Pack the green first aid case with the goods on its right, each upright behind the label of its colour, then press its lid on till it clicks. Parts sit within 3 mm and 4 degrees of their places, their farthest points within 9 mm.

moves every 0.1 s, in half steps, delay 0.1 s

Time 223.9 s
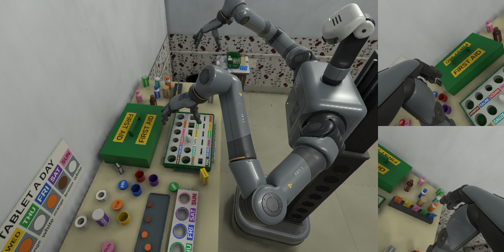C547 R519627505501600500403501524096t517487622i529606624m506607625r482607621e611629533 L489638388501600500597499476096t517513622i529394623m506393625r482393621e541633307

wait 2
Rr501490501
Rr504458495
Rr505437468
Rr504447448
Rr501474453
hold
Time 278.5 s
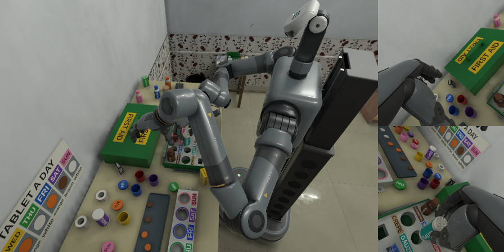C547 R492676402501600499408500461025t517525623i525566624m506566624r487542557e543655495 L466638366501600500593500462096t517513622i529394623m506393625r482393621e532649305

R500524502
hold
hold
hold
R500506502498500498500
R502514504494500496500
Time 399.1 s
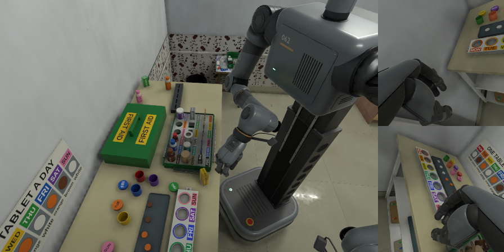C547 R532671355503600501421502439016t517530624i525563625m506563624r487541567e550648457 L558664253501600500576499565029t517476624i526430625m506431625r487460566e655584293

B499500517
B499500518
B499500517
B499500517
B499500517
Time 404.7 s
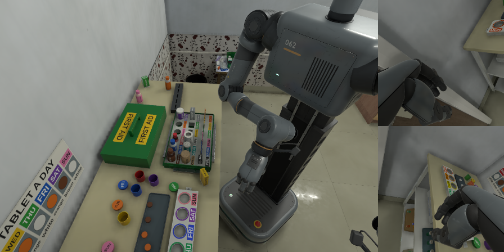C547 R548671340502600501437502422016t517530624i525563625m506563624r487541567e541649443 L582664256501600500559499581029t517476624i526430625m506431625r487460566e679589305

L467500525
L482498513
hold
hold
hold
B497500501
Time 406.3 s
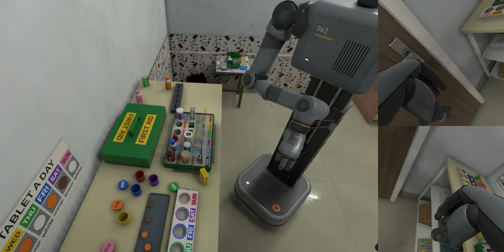C547 R589671364502600501443502418016t517530624i525563625m506563624r487541567e573649464 L623664287501600500553499585029t517476624i526430625m506431625r487460566e716594334

B461500508
B473500505
B487500503
B497500498
B500500485
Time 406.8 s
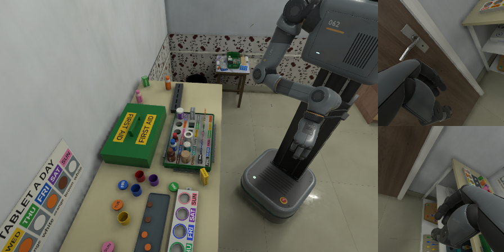C547 R603671373502600501445502416016t517530624i525563625m506563624r487541567e586649475 L639663297501600500551500586029t517476624i526430625m506431625r487460566e733594348

B499500468
L498498502 B498500453
R500498506 B497500442
L498498504 B497500435
R498500502 B497500430
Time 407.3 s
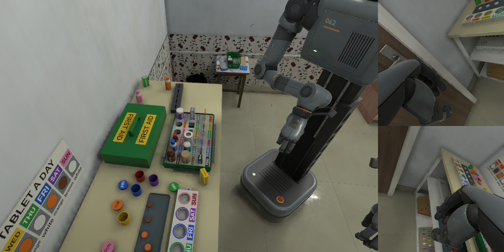C547 R592671383502600501433502426016t517530624i525563625m506563624r487541567e590648484 L615664302501600500563499577029t517476624i526430625m506431625r487460566e719594340

B497500428
B497500430
L500498502 B497500434
B497500443
B497500453
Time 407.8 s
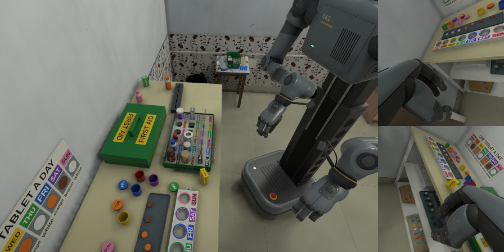C547 R579671401503600501417503444016t517530624i525563625m506563624r487541567e603648501 L582664316501600500580499560029t517476624i526430625m506431625r487460566e690594328

R500500498 L502500498 B498500467
L504500496 B499500483
B503500496
R502500498 L502500498 B512500505
B526500510
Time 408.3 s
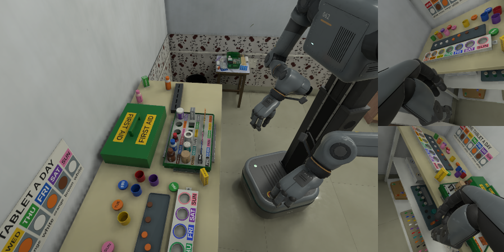C547 R574671410503600500412502453016t517530624i525563625m506563624r487541567e609648507 L569664325501600500586499551029t517476624i526430625m506431625r487460566e677594326

B539500513
B550501516
B556501518
B559501518
B558501516
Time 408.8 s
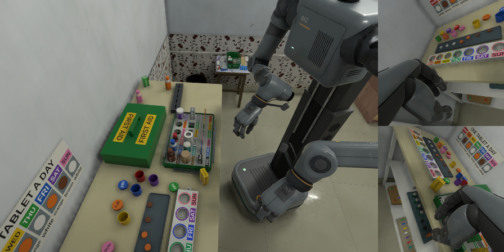C547 R551671399503600500414503448016t517530624i525563625m506563624r487541567e585649499 L551664314501600500583499556029t517476624i526430625m506431625r487460566e662594321

B551501515
B543501512
B532500509
B518500504
hold
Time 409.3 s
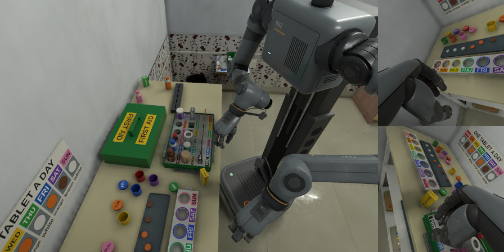C547 R531672387503600501417503444016t517530624i525563625m506563624r487541567e557649488 L534664303502600500580499560029t517476624i526430625m506431625r487460566e643594315

hold
R508496502
hold
hold
R478506497500502500500t500498500i500503500m500502500 B500500500
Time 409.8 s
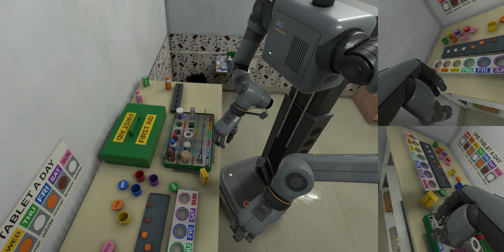C547 R532671387503600500417502444016t517530624i525563625m506563624r487541567e556649487 L535664303501600500580499560029t517476624i526430625m506431625r487460566e642594314

R460510497500506500500t500492500i501508500m500508500
R440514496500508500500t500490500i501510500m500510500
R424520489498510502500
R423526469498514502500e457486470
R436526450498516502500e432472456
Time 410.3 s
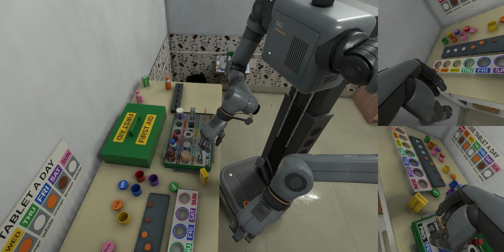C547 R517675385502600500413502450035t517521624i526573625m506573624r487541567e553648485 L535664303501600500580499560029t517476624i526430625m506431625r487460566e642594314

R460520441498512502500e440470450
R486516443500508502500e472480447
R500516444500508502500e496488442
R502516444498508502500e504490442
R502520456498506500500
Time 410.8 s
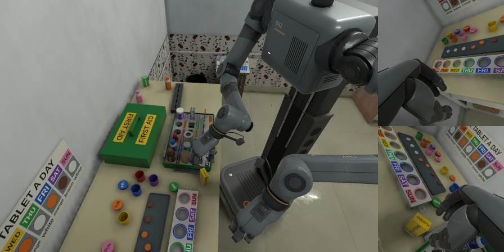C547 R510681369501600500409501459037t517520624i526573625m506573624r487541567e542642471 L535664303501600500580499560029t517476624i526430625m506431625r487460566e642594314

R501520472498504500500
R500514488
R500504498
hold
hold
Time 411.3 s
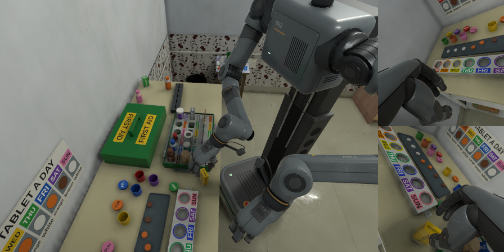C547 R510685364501600499408501462037t517520624i526573625m506573624r487541567e543641464 L535664303501600500580499560029t517476624i526430625m506431625r487460566e642594314

R500516502t500504500i500497500m500498500
R502532502t500506500i499495500m500496500
R502536502t500506500i499495500m500496500
R502532500t500505500i499494500m500496500
R500520502t500504500i499494500m500496500
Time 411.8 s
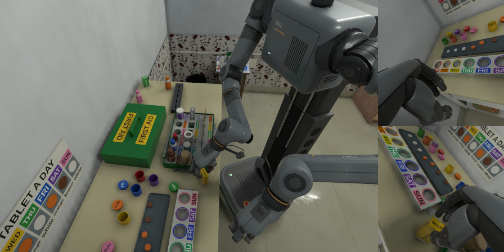C547 R510690364501600499408501462028t517525624i526569625m506570624r487541567e544641464 L535664303501600500580499560029t517476624i526430625m506431625r487460566e642594314

Rt500504500i499494500m500496500
Rt500504500i499494500m500496500
R500500500t500504500i499494500m500495500
Rt500499500i500499499
Ri500500499m500495500
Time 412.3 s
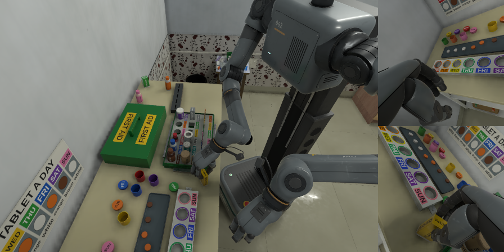C547 R510692364501600499408501462018t516529624i525562625m506564624r487541567e544641464 L535664303501600500580499560029t517476624i526430625m506431625r487460566e642594314

Rt501505499i500496499m500500499
Rt501510498i499493499m500499499r500500499
R500496500t501514497i499492499m500498499r500500497
R500480500i499492498m500496499
R498458500r500500497
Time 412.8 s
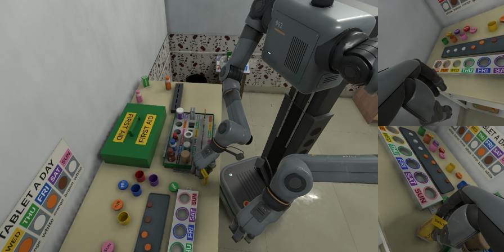C547 R510692364501600499408501462016t516530624i525561626m506563624r487541565e544641464 L535664303501600500580499560029t517476624i526430625m506431625r487460566e642594314

R498432500r500500497e484492499
R498410502t502512497i499492497m500496498
R496402510500502500500r500500497
R493410528500506500500e484494505
R486438560502514500500r500500497e471494535
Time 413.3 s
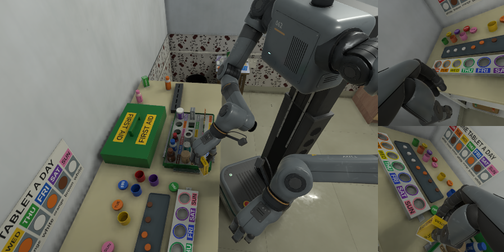C547 R509670366501600498407500463015t516530624i525561625m506562624r487541561e541640465 L535664303501600500580499560029t517476624i526430625m506431625r487460566e642594314

R479468587502520500500e478502559
R476488601500524500500e497512570
R476498605500524500500t503512497r500501498e522520569
R478502603502524500500e530520567
R478502603502524500500
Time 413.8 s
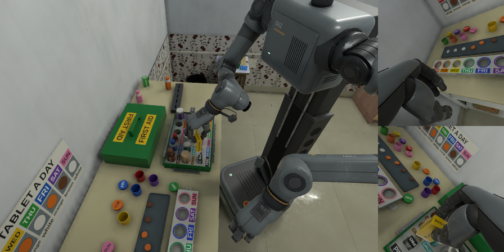C547 R504664390501600498402500481016t516530624i525561625m506562624r487541558e540642480 L535664303501600500580499560029t517476624i526430625m506431625r487460566e642594314

R476502603502524500500t502512497m500497499r500502499
R476504603502524498500
R476506603502524500500
R478510597502522500500e526496567
R483524579502518500500e522494557
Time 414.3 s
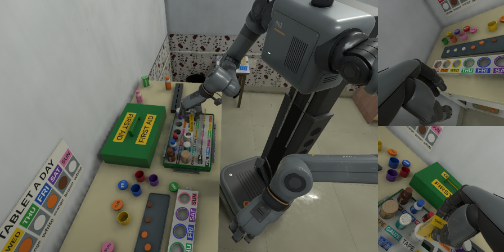C547 R498664416501600499400501502016t516530624i525561625m506562624r486543556e548644498 L535664303501600500580499560029t517476624i526430625m506431625r487460566e642594314

R488538558502514500500e524496545
R493554532e523498529
R498562510e517500515
R500558502e512502506
R500546500e508502504
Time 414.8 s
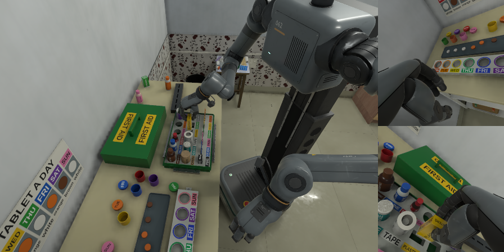C547 R495678429501600499401501512016t516530624i525561625m506563624r486543556e554643509 L535664303501600500580499560029t517476624i526430625m506431625r487460566e642594314

R500524500e504500502
Re502500502
hold
hold
R500502500498502500500
R500508500498506500500
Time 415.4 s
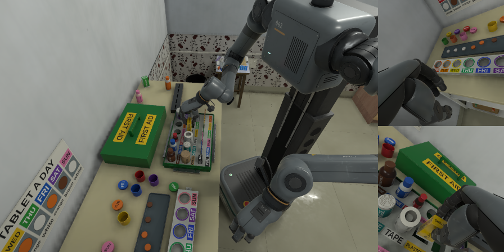C547 R495682429501600499401501512016t516530624i525561625m506563624r486543556e555644510 L535664303501600500580499560029t517476624i526430625m506431625r487460566e642594314

R498510500498508498500
R498510500498506498500
R500512500
R500512500
R500510500
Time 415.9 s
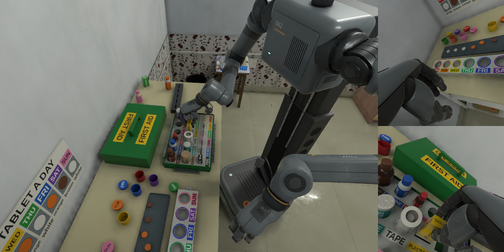C547 R495685429502600498401502517016t516530624i525561625m506562624r486543556e556644508 L535664303501600500580499560029t517476624i526430625m506431625r487460566e642594314

R500510500
R500512500
R500512500
R500512500
R500510500
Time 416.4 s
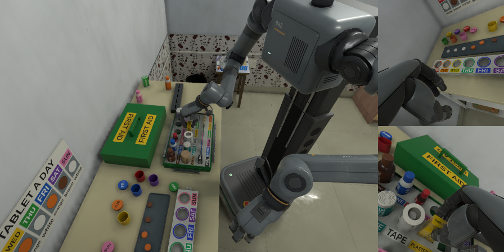C547 R495688429502600498401502517016t516530624i525561625m506562624r486543556e556645508 L535664303501600500580499560029t517476624i526430625m506431625r487460566e642594314

R500510500
R500510500
R500512502
R500510502
R500506500
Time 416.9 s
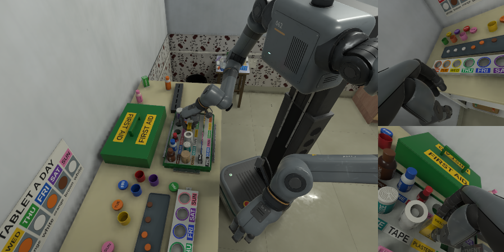C547 R495691429502600498401502517016t516530624i525561625m506562624r486543556e557645508 L535664303501600500580499560029t517476624i526430625m506431625r487460566e642594314

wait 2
R498502500i499491497
Rt502509498i499493498m500498500
Rt501504499i500497499m500499500
Rt500499500i500501500m500501500
Rt500499500i500501500
Rt500498500i500502500m500502500
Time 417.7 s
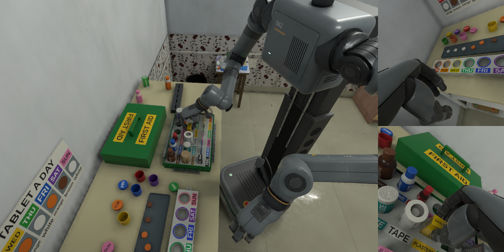C547 R495692429502600498401502517016t516529624i525561625m506563624r486543556e557645508 L535664303501600500580499560029t517476624i526430625m506431625r487460566e642594314

Rt500498500i500503500m500503500
Rt500495500i501506500m500506500r500499501
Rt501495500i501508500m500506500r500499505
hold
Rt501499499r500499505
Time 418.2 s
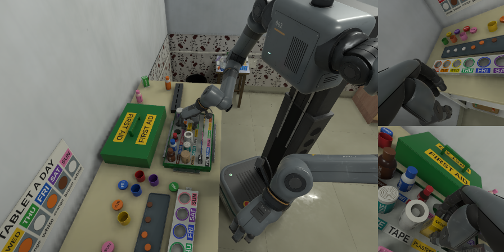C547 R495692429502600498401502517030t516523624i525569625m506569624r487542559e557645508 L535664303501600500580499560029t517476624i526430625m506431625r487460566e642594314

Rr500499505
Rr500499505
Rr500499504
hold
hold
hold
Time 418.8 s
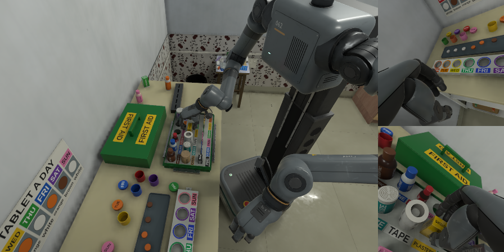C547 R495692429502600498401502517032t517523623i526571625m506570624r487541566e557645508 L535664303501600500580499560029t517476624i526430625m506431625r487460566e642594314

R500478500
R496458504500502500500t500497500i500503499m500503500e490496504
R481452525500506500500t500492500i501508499m500508500e488490514
R464458551500512500500e491488524
R451474572500516500500
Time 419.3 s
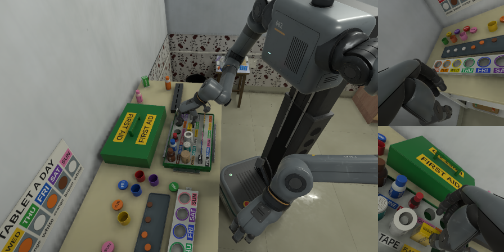C547 R492683433501600498402502520041t517518623i526576624m506575624r487540566e556644510 L535664303501600500580499560029t517476624i526430625m506431625r487460566e642594314

R445490584500518500500
R443500586500520500500
R443504588502520500500
R443504586502520500500e495484526
R443504586502520500500e491482526
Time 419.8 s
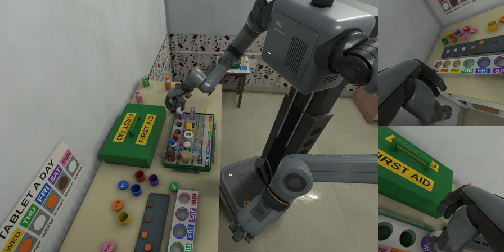C547 R477682456501600498407502537047t517515623i526579624m506578624r487540566e556640518 L535664303501600500580499560029t517476624i526430625m506431625r487460566e642594314

R443502588500520500500e493484522
R443502590500520500500e493486518
R445502588502520500500e490488514
R443502586502520502500e486488509
R443502586502520502500e482486507
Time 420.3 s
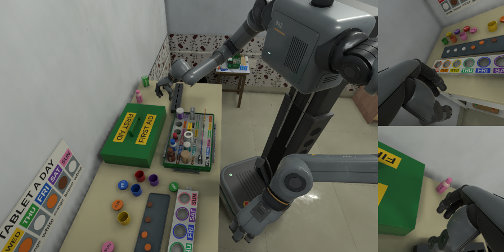C547 R463683478502600498415503553047t517515623i526579624m506578624r487540566e554636523 L535664303501600500580499560029t517476624i526430625m506431625r487460566e642594314

R443502588502520500500e478486505
R443502586500520502500e474486503
R443504588500520502500
R443502586502520500500
R445502588502520500500
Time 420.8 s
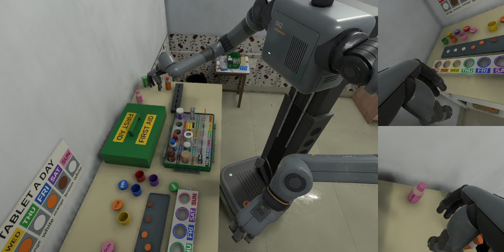C547 R445684504501600498428502569047t517515623i526579624m506578624r487540566e547632524 L535664303501600500580499560029t517476624i526430625m506431625r487460566e642594314

R445502586502520502500
R443502586502520502500
R443502586500520500500
R445504586500520500500
R451504574502518502500
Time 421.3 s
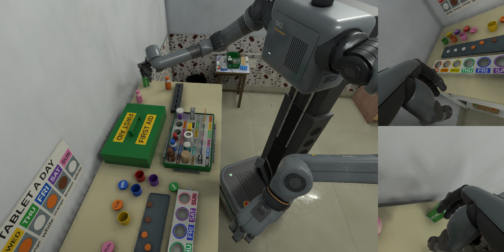C547 R430685528501600498442502582047t517515623i526579624m506578624r487540566e535627520 L535664303501600500580499560029t517476624i526430625m506431625r487460566e642594314

R460506563502514502500
R472510543502510502500
R483514525502506502500
R492512510
R498504502502500500500
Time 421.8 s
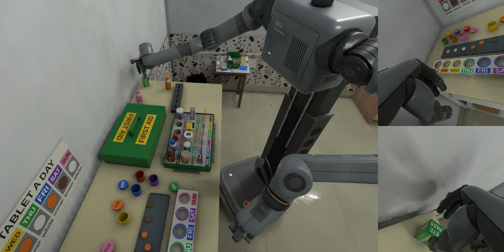C547 R421688541500600499451501587047t517515623i526579624m506578624r487540566e522620512 L535664303501600500580499560029t517476624i526430625m506431625r487460566e642594314

hold
hold
R500516500t500503500i500498500m500497500
R502532500t500505500i500495500m500495500
R500536498
